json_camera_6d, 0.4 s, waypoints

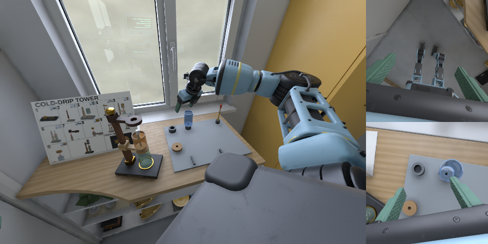R 6 -77 647, -28 53 80, 79 -36 51, 82. L -252 134 94, 0 81 59, 67 -44 60, 110. Base. Head -48 36. Camera 515, 0 -81 -59
{"right": {"position": [0.006, -0.077, 0.647], "rotation": [-0.553, -0.771, 0.315, 0.786, -0.357, 0.505], "gripper": 0.082}, "left": {"position": [-0.252, 0.134, 0.094], "rotation": [-0.744, -0.394, 0.540, 0.669, -0.439, 0.600], "gripper": 0.110}, "base": [0.000, 0.000, 0.000], "head": [-0.840, 0.628]}

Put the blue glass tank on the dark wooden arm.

{"right": {"position": [0.056, -0.074, 0.703], "rotation": [-0.765, -0.644, -0.022, 0.424, -0.529, 0.735], "gripper": 0.082}, "left": {"position": [-0.252, 0.135, 0.094], "rotation": [-0.744, -0.394, 0.541, 0.669, -0.438, 0.601], "gripper": 0.110}, "base": [0.000, 0.000, 0.000], "head": [-0.840, 0.628]}
